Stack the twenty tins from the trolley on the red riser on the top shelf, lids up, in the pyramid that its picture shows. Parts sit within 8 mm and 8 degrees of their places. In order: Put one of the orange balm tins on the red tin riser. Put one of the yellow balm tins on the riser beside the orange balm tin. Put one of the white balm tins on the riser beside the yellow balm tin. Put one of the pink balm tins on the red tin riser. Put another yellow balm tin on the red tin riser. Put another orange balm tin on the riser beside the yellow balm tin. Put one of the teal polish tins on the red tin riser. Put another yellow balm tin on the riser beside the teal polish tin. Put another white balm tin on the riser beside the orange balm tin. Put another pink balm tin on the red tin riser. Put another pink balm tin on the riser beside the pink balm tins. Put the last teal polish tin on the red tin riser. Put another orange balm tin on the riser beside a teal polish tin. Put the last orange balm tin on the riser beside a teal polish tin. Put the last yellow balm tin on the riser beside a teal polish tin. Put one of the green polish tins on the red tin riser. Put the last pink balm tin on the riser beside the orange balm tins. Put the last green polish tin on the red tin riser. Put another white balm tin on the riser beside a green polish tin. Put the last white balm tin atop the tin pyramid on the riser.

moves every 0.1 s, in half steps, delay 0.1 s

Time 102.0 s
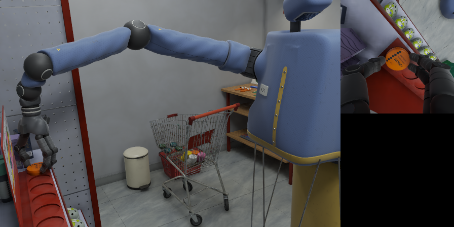C516 R374615503495600493594503466060t500458677i515540678m485540678e465512579

Rt500497500i500503500m500503500
Rt500496500i500504500m500504500
Rt500496500i500505500m500505500
hold
hold
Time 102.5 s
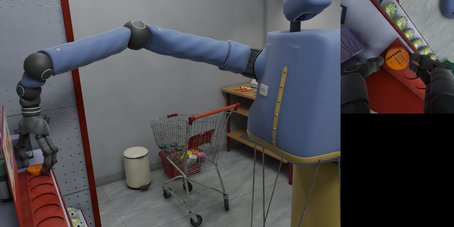C516 R374615503495600493594503466072t500452677i515546678m485547678e465512579

hold
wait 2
R504478500
R508458502
R524438508
R542432521
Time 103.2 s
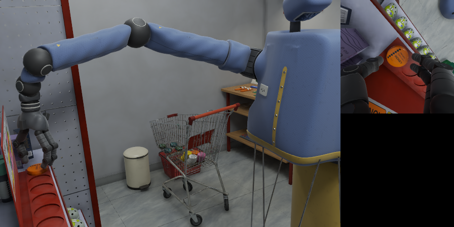C516 R375610504494600493594503466072t500452677i515547678m485547678e466510580

R565442543
R581462561498500498500
R583482583e498470630
R575498601498500496500e502482640
R567506609498500496500e504496640
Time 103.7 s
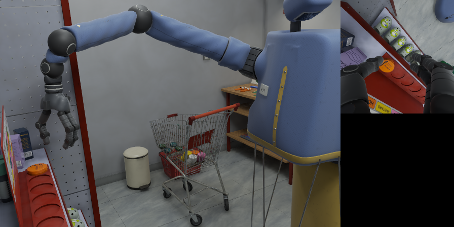C516 R393599519493599492594504466072t500452677i515547678m485547678e467497606

R563510615498500498500e508504638
R559512617498500498500e514508636
R557514619498500496500e520514634
R553516619498498496500e526518628
R549518619498498498500e532522626
